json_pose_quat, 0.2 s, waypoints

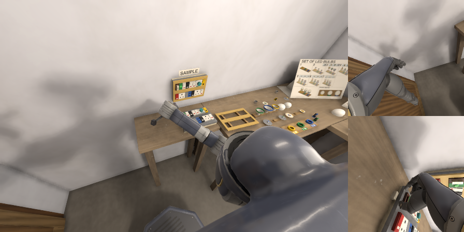R 530 -356 55, -10 -50 -86, 98 -20 0, 23, tips 15 20 124, 15 73 125, 6 43 74, -10 40 66, -21 39 59. L 389 322 314, 0 0 -100, -100 0 0, 96, tips 15 12 123, 21 -106 124, 4 -106 125, -13 -107 122, -28 -104 102. Base. Head -35 45. Camera 100 -46 586, 58 -40 -70, -57 -82 0
{"right": {"position": [0.530, -0.356, 0.055], "rotation": [0.169, 0.746, 0.611, -0.204], "gripper": 0.023, "thumb": [0.015, 0.020, 0.124], "index": [0.015, 0.073, 0.125], "middle": [0.006, 0.043, 0.074], "ring": [-0.010, 0.040, 0.066], "little": [-0.021, 0.039, 0.059]}, "left": {"position": [0.389, 0.322, 0.314], "rotation": [0.001, 0.707, -0.707, -0.001], "gripper": 0.096, "thumb": [0.015, 0.012, 0.123], "index": [0.021, -0.106, 0.124], "middle": [0.004, -0.106, 0.125], "ring": [-0.013, -0.107, 0.122], "little": [-0.028, -0.104, 0.102]}, "base": [0.000, 0.000, 0.000], "head": [-0.604, 0.778]}

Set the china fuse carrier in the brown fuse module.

{"right": {"position": [0.530, -0.354, 0.048], "rotation": [0.202, 0.738, 0.590, -0.257], "middle": [0.006, 0.043, 0.073]}, "left": {"position": [0.390, 0.322, 0.314]}}
